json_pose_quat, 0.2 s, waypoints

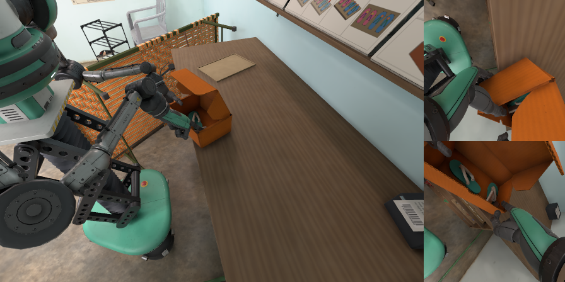R 382 -125 883, -20 -20 -96, 96 17 -23, 0, tips 38 83 86, 27 144 97, 5 40 64, -10 38 59, -21 38 54. L 415 90 841, 48 -85 -20, 11 -17 98, 81, tips 14 0 126, 20 -100 126, 4 -92 126, -13 -93 122, -28 -94 108. Base. Camera 410 -581 1369, 13 65 -75, 97 -25 -4
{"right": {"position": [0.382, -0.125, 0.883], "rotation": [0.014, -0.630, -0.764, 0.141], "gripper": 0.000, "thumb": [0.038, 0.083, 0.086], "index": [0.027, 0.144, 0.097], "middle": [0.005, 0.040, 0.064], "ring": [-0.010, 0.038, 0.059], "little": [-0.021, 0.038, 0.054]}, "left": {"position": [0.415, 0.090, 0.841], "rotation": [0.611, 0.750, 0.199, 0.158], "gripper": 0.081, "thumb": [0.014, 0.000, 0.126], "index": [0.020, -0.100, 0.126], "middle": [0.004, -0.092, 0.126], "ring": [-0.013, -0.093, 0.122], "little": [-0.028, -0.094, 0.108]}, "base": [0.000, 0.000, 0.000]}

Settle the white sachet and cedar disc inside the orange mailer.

{"right": {"position": [0.383, -0.129, 0.876], "rotation": [0.011, -0.628, -0.764, 0.144], "index": [0.027, 0.147, 0.093]}, "left": {"position": [0.415, 0.090, 0.842], "rotation": [0.613, 0.748, 0.199, 0.159], "gripper": 0.066, "thumb": [0.015, -0.029, 0.127], "index": [0.019, -0.080, 0.129], "middle": [0.004, -0.079, 0.125], "ring": [-0.013, -0.086, 0.122]}}
